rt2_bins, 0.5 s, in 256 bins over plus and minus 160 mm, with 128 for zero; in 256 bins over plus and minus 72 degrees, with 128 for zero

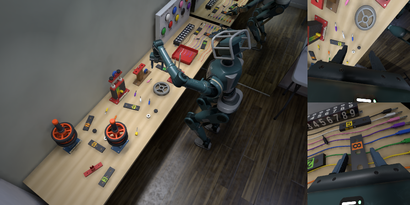R 411 -737 16, 85 1 -53, 1 -100 0, 66. L 468 309 347, -2 9 -100, -95 -31 -1, 66. Base. Camera -172 1306 1521, 33 -48 -81, -84 -55 -1

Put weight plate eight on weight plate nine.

0 128 128 127 128 128 128 176 128 128 128 128 128 128 102 128 128 128
